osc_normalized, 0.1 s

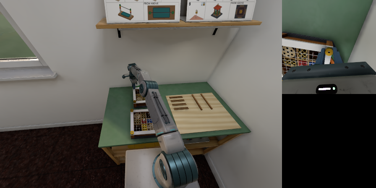R 763 165 96, -1 1 -100, 96 29 -1, 23. Base. Camera 3 145 772, 69 -5 -72, -7 -100 0

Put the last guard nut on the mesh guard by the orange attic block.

[-0.003, 0.003, -0.001, -0.003, 0.000, -0.329, 0.76, 0.000, 0.000, 0.000]
